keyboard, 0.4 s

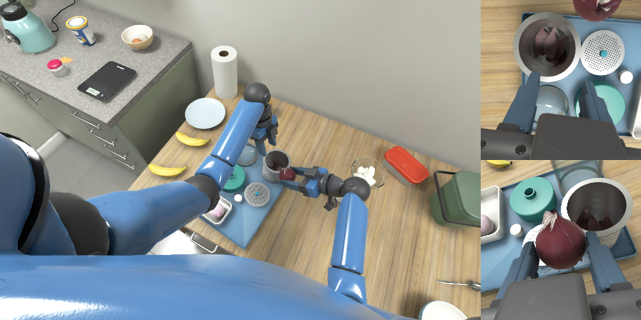R 176 747 355, -66 60 46, 62 8 78, 56. L 96 709 455, 22 96 -16, -65 2 -76, 47. Base. Camera 917, 0 87 49, 100 0 0

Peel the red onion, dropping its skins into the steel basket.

R> a7 f6 w69 i10 j7 x10 L> d21 f4 w12 k4 q2 l3
